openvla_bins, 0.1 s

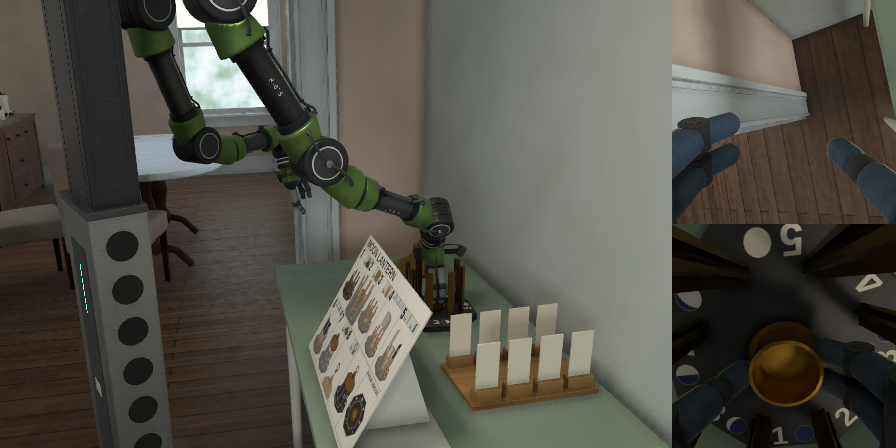R 252 181 1560, 8 96 27, 7 26 -96, 40, tips 0 -29 145, 12 28 146, -12 29 147. L -106 -72 2004, 34 72 61, -10 67 -73, 59, tips 0 38 145, 12 -38 146, -12 -38 146. Base. Camera 682, -2 -96 -29

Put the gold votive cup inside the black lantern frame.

128 128 128 128 128 128 51 128 128 128 128 128 128 128 128 128 128 128 128 128 128 128 120 128 128 128 128 128 128 128 128 128 128 128 128
